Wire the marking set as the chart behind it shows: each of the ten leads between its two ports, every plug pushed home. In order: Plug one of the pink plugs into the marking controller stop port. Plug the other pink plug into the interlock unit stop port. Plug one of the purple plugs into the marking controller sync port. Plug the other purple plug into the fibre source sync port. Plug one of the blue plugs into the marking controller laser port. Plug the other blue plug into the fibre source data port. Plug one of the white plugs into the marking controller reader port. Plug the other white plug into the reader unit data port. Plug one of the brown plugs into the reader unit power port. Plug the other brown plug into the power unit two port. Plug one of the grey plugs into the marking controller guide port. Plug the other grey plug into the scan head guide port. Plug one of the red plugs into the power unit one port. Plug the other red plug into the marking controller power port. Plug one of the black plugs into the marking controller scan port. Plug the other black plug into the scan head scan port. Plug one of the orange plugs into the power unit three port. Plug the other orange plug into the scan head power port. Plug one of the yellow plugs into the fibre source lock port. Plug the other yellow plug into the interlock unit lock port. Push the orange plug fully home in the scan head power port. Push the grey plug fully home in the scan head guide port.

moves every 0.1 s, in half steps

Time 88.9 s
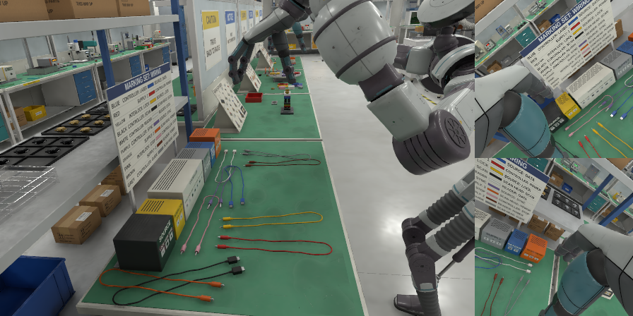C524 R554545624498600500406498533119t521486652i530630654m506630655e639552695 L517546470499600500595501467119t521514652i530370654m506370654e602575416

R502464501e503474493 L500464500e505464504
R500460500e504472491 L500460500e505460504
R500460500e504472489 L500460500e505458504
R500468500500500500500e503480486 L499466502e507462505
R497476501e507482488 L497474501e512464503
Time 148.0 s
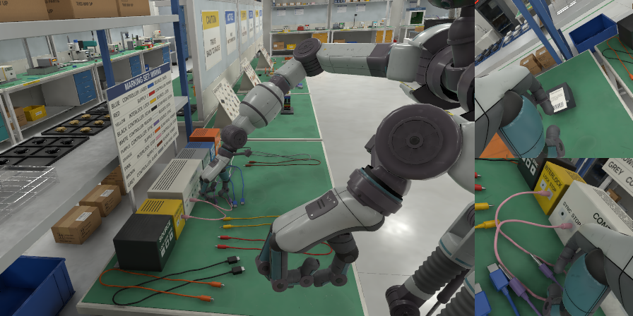C524 R471671534500600500415500447011t524536633i526580636m509555592e573551592 L521598340500600500600500503009t524463633i526420635m509446593e641554275

R501518498501502503500e500516500
R501512498e502516501
hold
R499502502
hold
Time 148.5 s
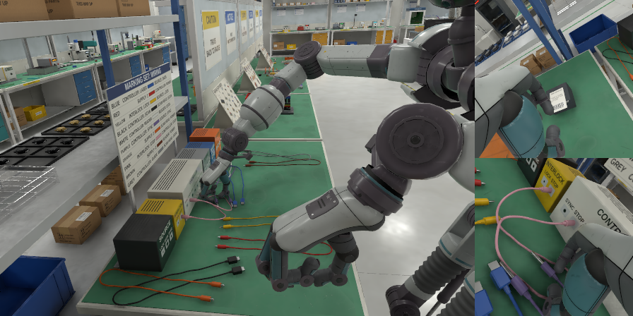C524 R471673534499600500415499448010t524536633i526579635m509555592e574553592 L521598340500600500600500503009t524463633i526420635m509446593e641554275

hold
Rt500501500i500498500
Rt500505500i500495500
hold
Ri500495500
Rt500503500i500495500
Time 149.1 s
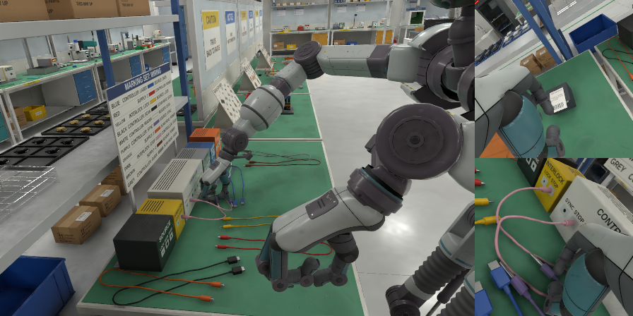C524 R471673534499600500415499448004t524540634i527575635m509555592e574553593 L521598340500600500600500503009t524463633i526420635m509446593e641554275

Rt500503500i500495500
Rt500503500i500495500
Rt500504499i500495500
Rt500500499i500499500
Rt501503498i501497498m500500499
